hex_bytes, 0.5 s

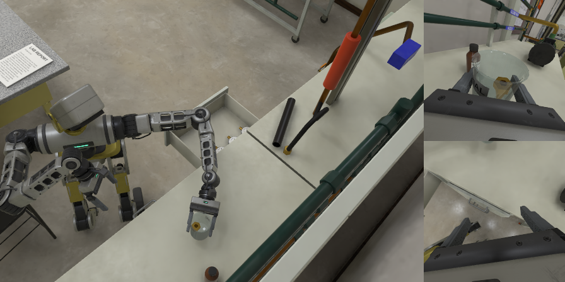R -283 1225 585, 47 87 -17, -11 -14 -98, 110. L 53 1312 487, -19 20 -96, -98 1 20, 74. Camera 1617, 6 82 56, 100 -8 0

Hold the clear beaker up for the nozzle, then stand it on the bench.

8008008008008008000005A97FD87A8027F97F55A3
